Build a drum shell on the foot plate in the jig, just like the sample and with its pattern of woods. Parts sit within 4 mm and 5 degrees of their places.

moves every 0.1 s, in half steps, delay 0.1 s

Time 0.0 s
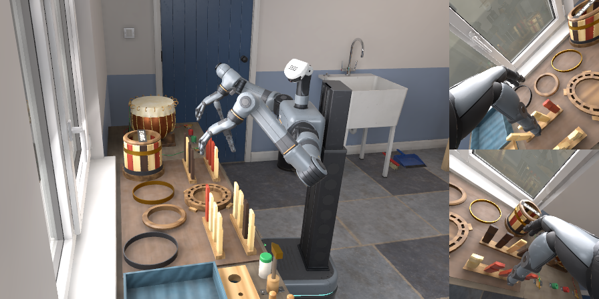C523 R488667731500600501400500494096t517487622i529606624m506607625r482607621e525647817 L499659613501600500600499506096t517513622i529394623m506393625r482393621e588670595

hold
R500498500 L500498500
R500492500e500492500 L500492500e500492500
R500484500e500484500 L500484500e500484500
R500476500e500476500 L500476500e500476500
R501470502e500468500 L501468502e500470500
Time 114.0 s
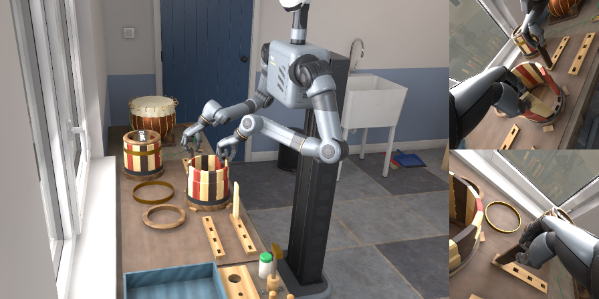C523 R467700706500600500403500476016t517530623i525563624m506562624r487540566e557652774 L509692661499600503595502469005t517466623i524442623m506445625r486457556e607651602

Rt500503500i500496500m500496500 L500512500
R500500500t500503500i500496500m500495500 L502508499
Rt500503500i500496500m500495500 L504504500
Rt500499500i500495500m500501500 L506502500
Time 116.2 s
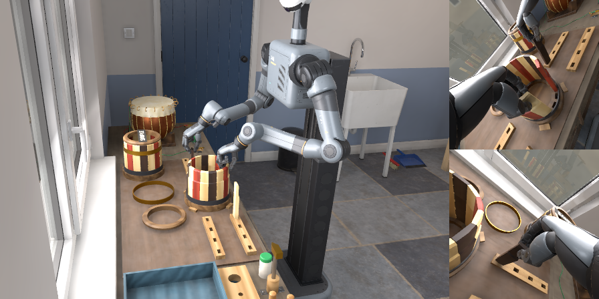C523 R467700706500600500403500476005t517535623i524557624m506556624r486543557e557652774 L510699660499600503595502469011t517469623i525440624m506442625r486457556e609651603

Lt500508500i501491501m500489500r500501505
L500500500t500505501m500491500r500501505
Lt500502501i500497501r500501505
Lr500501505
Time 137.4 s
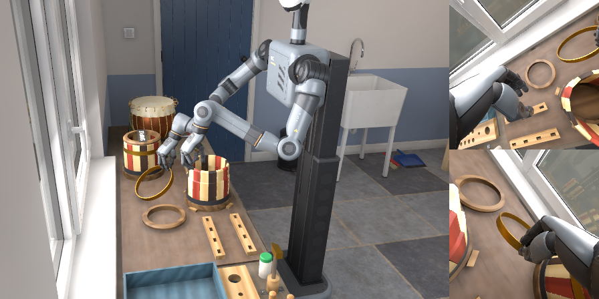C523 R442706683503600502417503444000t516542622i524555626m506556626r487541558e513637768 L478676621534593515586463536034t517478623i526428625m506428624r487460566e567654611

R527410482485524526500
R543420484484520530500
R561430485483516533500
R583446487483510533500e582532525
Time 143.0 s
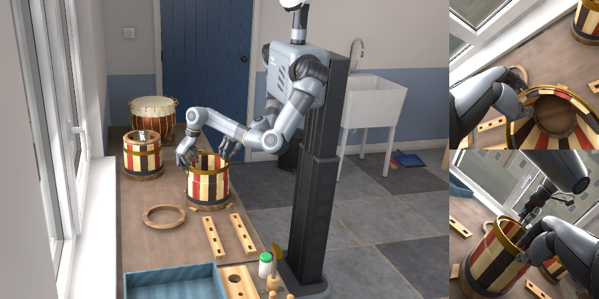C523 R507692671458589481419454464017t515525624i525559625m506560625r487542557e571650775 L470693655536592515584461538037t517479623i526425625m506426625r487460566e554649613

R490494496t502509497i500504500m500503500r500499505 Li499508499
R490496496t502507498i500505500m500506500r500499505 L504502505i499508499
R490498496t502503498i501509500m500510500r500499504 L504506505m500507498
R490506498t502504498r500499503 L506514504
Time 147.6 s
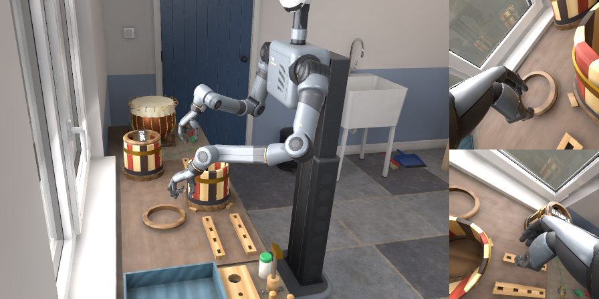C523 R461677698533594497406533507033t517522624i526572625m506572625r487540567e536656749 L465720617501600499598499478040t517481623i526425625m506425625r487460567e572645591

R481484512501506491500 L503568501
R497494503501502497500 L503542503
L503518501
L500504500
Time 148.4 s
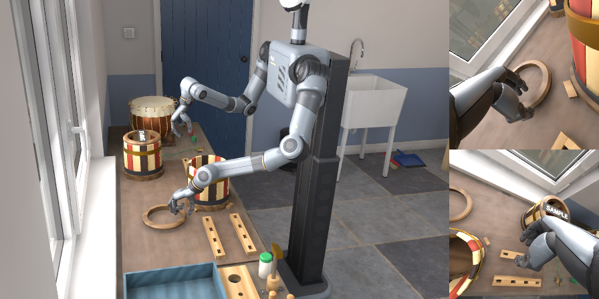C523 R459675700537593496408537509034t517521624i526572625m506572625r487540567e533655747 L465731617500600500598500478040t517481623i526425625m506425625r487460567e569648595

L502504499
L502512499t500498500i500502500m500502500
L503524501t500496500r500500499
L501530502t500498500m500502500r500500499
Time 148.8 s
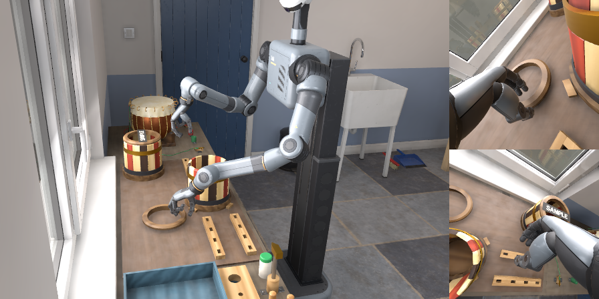C523 R459675700537593496408537509034t517521624i526572625m506572625r487540567e533655747 L465734617500600500598500478037t517480623i526427625m506426625r487460567e569648597

L500530500t500497500i500502500m500502500
L500526500t501487498i499507499m500507498r500500498
L500516500t500497500i500504500m500505500r500500501
L500506500i500501500m500501500r500500501
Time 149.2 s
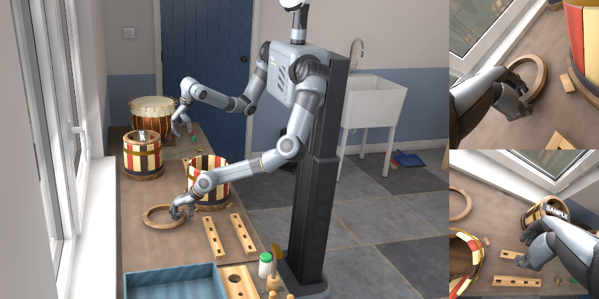C523 R459675700537593496408537509034t517521624i526572625m506572625r487540567e533655747 L465739617500600500598500478023t517471622i525432624m506432624r487460565e567649599

Lt500492498i500505499m500504499r500500499
Lt500501500i500501500m500501500r500500501
Lt500497500i500502500m500502500r500500501
Lt501487497i500506499m500507498r500500498
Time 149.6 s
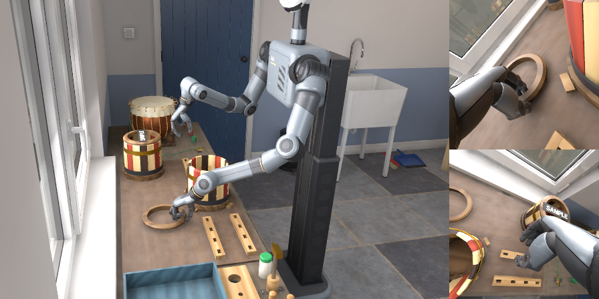C523 R459675700537593496408537509034t517521624i526572625m506572625r487540567e533655747 L465739617500600500598500478022t517471623i525433624m506433624r487460567e567649599

Lt503472490i499514496m500514495
Lt504470487i499516495m500516494r500500497
Lr500500497
Lt504470486m500515493r500500497
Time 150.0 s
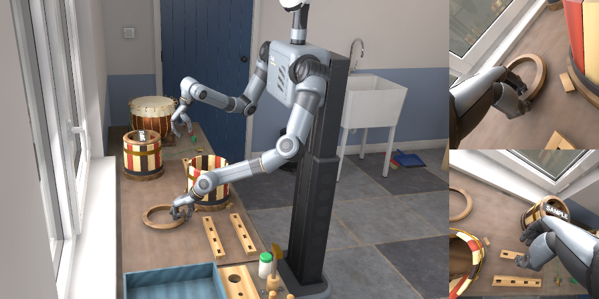C523 R459675700537593496408537509034t517521624i526572625m506572625r487540567e533655747 L465739617500600500598500478015t517467622i525436624m506435624r487460562e567649599

Li499515494r500500497
Li499516494m500516493r500500497
hold
Lr500499498
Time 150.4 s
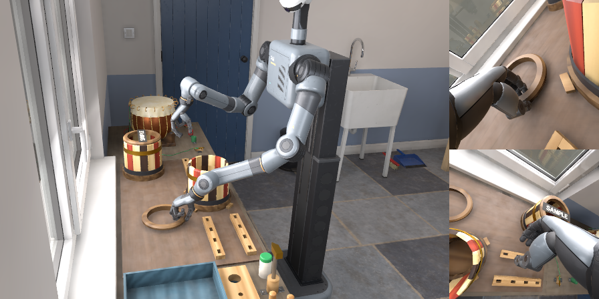C523 R459675700537593496408537509034t517521624i526572625m506572625r487540567e533655747 L465739617500600500598500478015t517467622i525436624m506435624r487459558e567649599

hold
L500496500
L500488500r500499498
L502474499500498500500
L502458499501496502500
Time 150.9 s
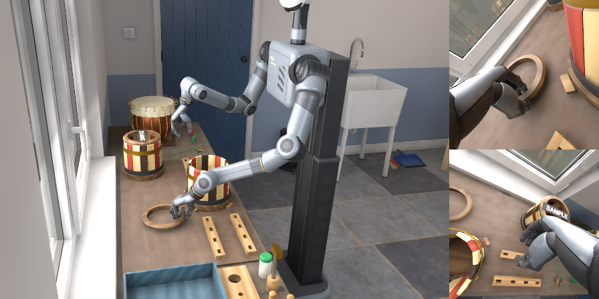C523 R459675700537593496408537509034t517521624i526572625m506572625r487540567e533655747 L465736617500600499598500479015t517466622i525435624m506435624r487458557e568649598

L500438500502496506500
L500424500502494506500
L502414499500492506500
L503408501500492506500
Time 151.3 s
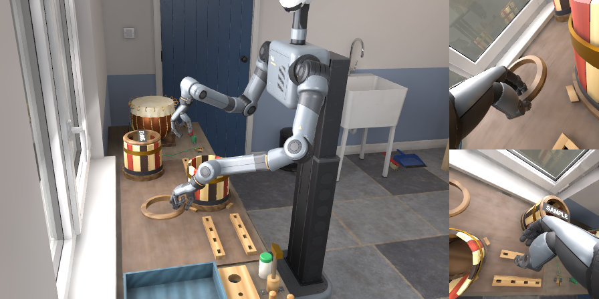C523 R459675700537593496408537509034t517521624i526572625m506572625r487540567e533655747 L466718617496600500599504484015t517466622i525435624m506435624r486458556e575648594

L501404502500494506500
L502406504502496506500e518482471
L512408514502498504500
L526412526
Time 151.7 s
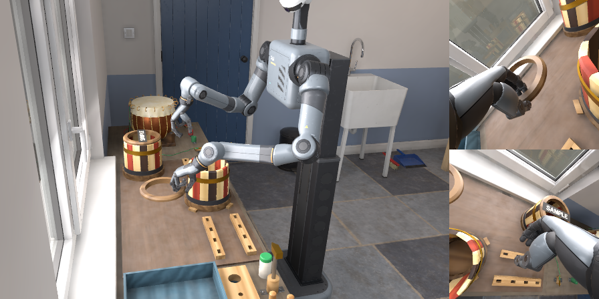C523 R459675700537593496408538509034t517521624i526572625m506572625r487540567e533655747 L468698619492600501599508487015t517466622i525435624m506435624r486458556e580645588

L543424545
L557442559
L569464571
L575484577
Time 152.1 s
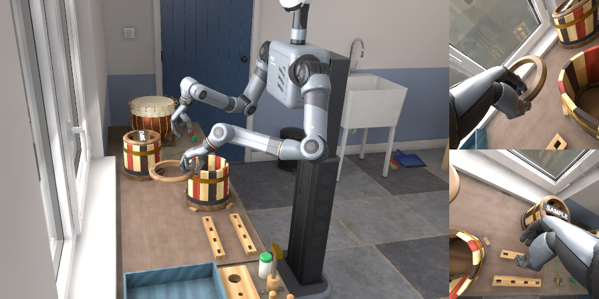C523 R459675700537593496408538509034t517521624i526572625m506572625r487540567e533655747 L481687632492600501599508488015t517466622i525435624m506435624r486458556e588646589

L577496581
L579500580
L579502580
L576502579e543510532
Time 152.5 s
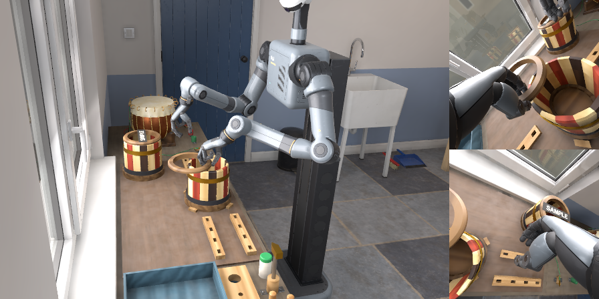C523 R459675700537593496408538509034t517521624i526572625m506572625r487540567e533655747 L496687648492600501599508488015t517466622i525435624m506435624r486458556e600650596

L569502571499500498500
L557500559t504472487m500517492r500499500
L541500541
L526502526
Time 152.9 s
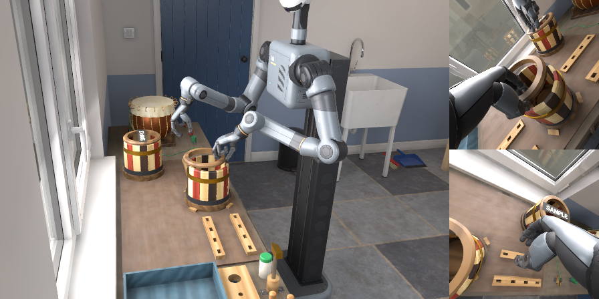C523 R459675700537593496408537509034t517521624i526572625m506572625r487540567e533655747 L508686660492600501599508488015t517466622i525435624m506435624r486457556e607651602

L514502514
hold
hold
hold
R504500490 L500502500
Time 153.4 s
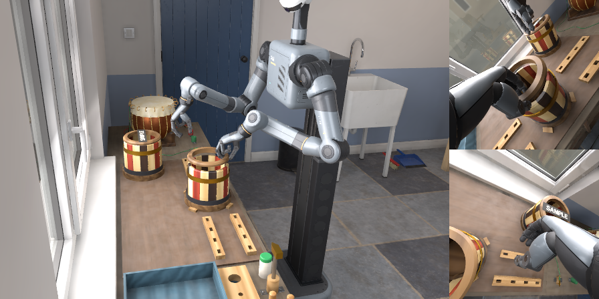C523 R459675700537593496408537509034t517521624i526572625m506572625r487540567e533655747 L510687662493600501599507488015t517466622i525435624m506435624r486457556e608651603

R512500476 L500504500
R521498452e496500486 L502508499
R528498432e487496490 L502512499499500503500
R534500419e484494483 L502512499
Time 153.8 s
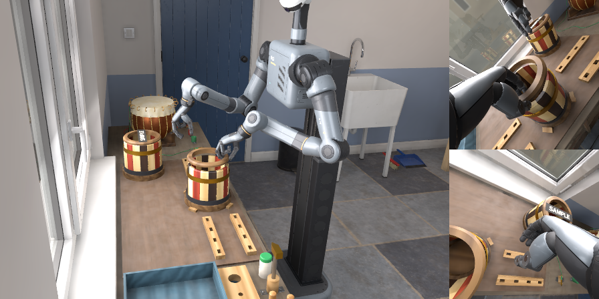C523 R463675690537593496408537509034t517521624i526572625m506572625r487540567e531654745 L510689662493600501599507488015t517466622i525435624m506435624r486457556e608651603

R538504413e480492482 L501510502
R537512411e472490485 L501508502
R533520417498500501500e476490484 L500506500
R526528433e485492485 L500506500
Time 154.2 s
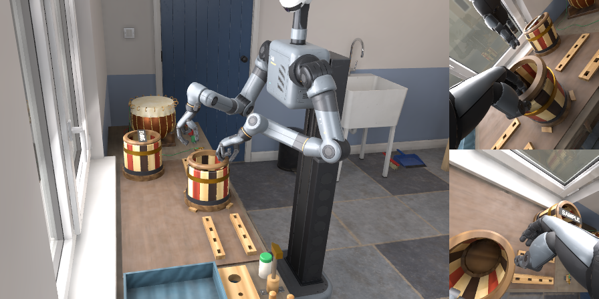C523 R470677673537593496408537509034t517521624i526572625m506572625r487540567e526652741 L510691662492600501599508488015t517466622i525435624m506435624r486457556e609651603

R521532450e484492494 L500508500
R513530473e489496500 L501508502
R506526489e499500503 L500508500
R501520497 L500506500
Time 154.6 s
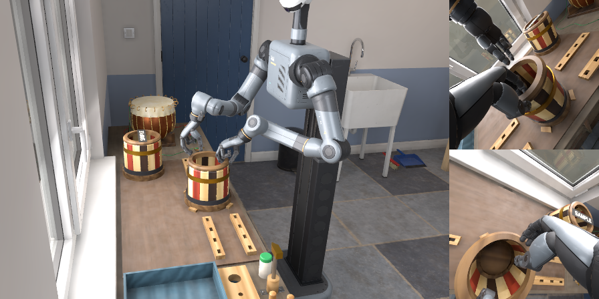C523 R474683664537593496408537509034t517521624i526572625m506572625r487540567e524651740 L510692662492600501599508488015t517466622i525435624m506435624r486457556e609651603

R500516500 L500506500
R501514502
R501512502 L500502500
R500506500
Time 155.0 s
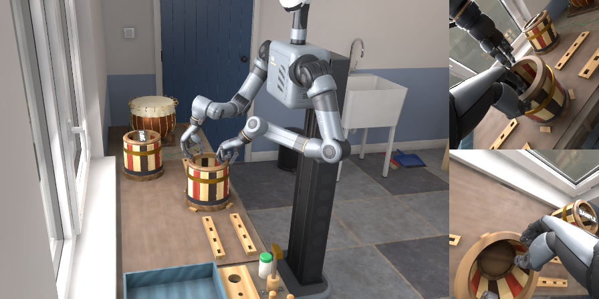C523 R474687664537593495408537509033t517521624i526571624m506572625r487540567e525652741 L510693662492600501599508488015t517466622i525435624m506435624r486457556e609651603

hold
R500504500i500502500
hold
Ri500503501m500501500
hold
Ri500504501 Lt503479492i499513496m500514494
Lt501493498i500504499m500505498
Lt500501500i500499500m500499500
Ri500505501 Lt500501500i500499500m500499500
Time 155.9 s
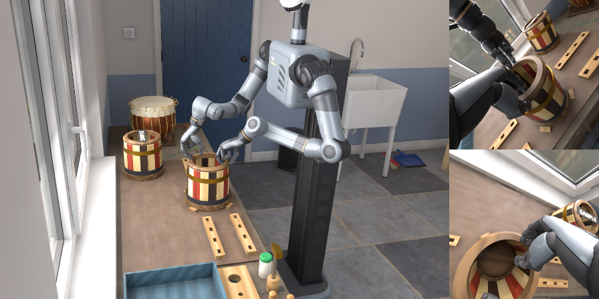C523 R474687664537593495407537509033t517521624i526570624m506572625r487540567e525652741 L510693662492600501599508488017t517468622i525434624m506434624r486457556e609651603

Lt500501500i500498500m500498500
Lt500502500i500498500m500498500
Ri501506501 Lt500507500i501494500m500495500r500501502
Lt500512501i501491500m500492500r500501505
Li501494500m500494500r500501505
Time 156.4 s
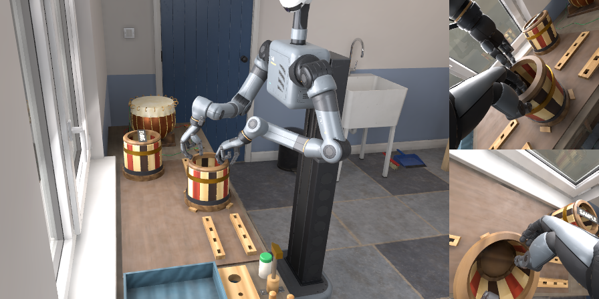C523 R474687664536593495407537509033t517521624i526571625m506572625r487540567e525652741 L510694662492600501599508488031t517475623i526427624m506428624r487458558e609651603

Ri501506501 Li500498500r500501505
Lr500501505
Ri501507501 Lr500501504
L500498500r500501503
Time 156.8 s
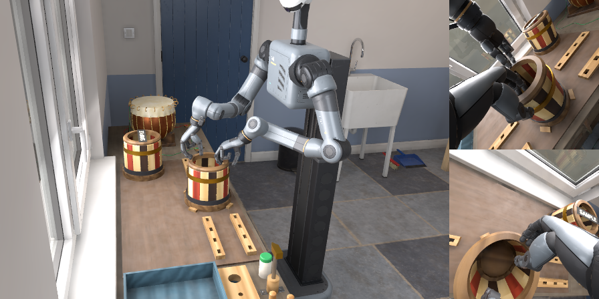C523 R474687664536593495407537509033t517521624i526571625m506572625r487540567e525652741 L510694662492600501599508488040t517481623i526425624m506425625r487459565e609651603

R501494502 L500488500
R501484502t500498500i501510500m500502500 L499474498t500503500i500497500m500497500
R498470505t500492500i501512499m500508500 L497464488t500509500i501491500m500492500
R493462514t500488500i501509499m500512500 L497464473t500510500i501491500m500491500
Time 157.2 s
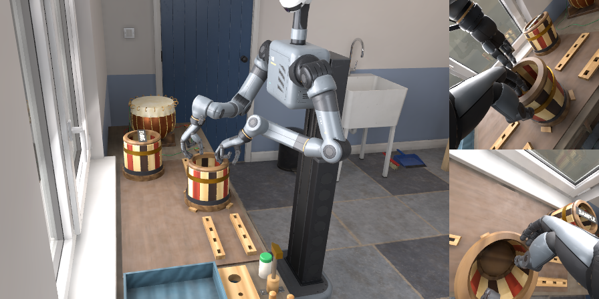C523 R474684664537593495408537509039t517520624i526579625m506573625r487540567e525652740 L510690662492600501599508488043t517483623i526423624m506423625r487460566e609651603

R481466538t500490500i500504500m500510500 L496472443
R470476564 L494484414
R461482583 L492488397i500499500e518446430
R456484596 L491488389e518438428
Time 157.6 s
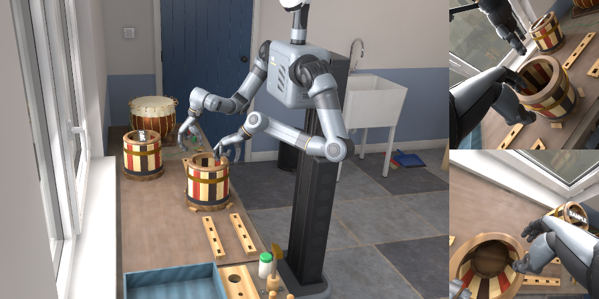C523 R468677677537593495408537509059t517509624i527585625m506585625r487540567e524651748 L509684644492600501599508488059t517491623i527416624m506415624r487460566e612643591

R454484597 L490488394
R458484591 L492488408
R468486569 L495490435
R480492545 L496496465498500501500
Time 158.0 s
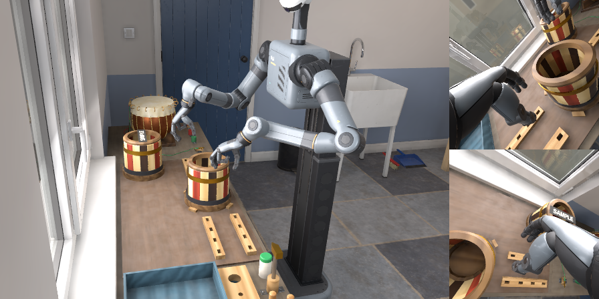C523 R459674695537593495408537509059t517509624i527585625m506585625r487540567e524649758 L507683626492600501599508488060t517492623i527415624m506415624r487460566e615631581

R491496521 L498500486
hold
R500500500
hold
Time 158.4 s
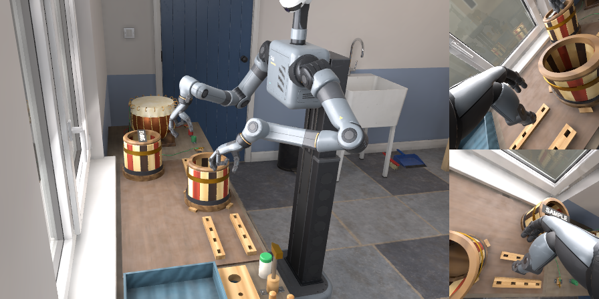C523 R458674699537593495408537509059t517509624i527585625m506585625r487540567e525648759 L507682623492600501599508488060t517492623i527415624m506415624r487460566e616630580

hold
hold
hold
hold
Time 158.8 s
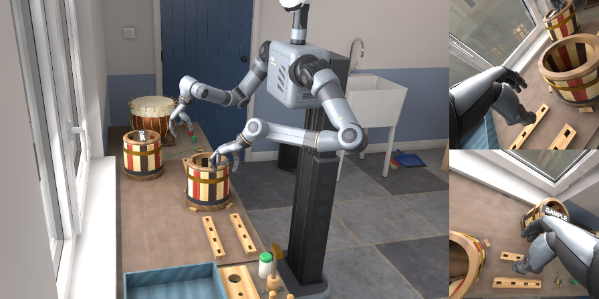C523 R458674699537593495408537509059t517509624i527585625m506585625r487540567e524648759 L507682623492600500599508488060t517492623i527415624m506415624r487460566e616630580

hold
hold
hold
hold
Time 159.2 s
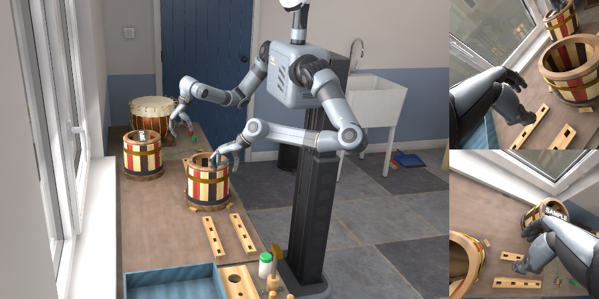C523 R458674699537593496408537509059t517509624i527585625m506585625r487540567e524648759 L507682623492600500599508488060t517492623i527415624m506415624r487460566e616630580

done
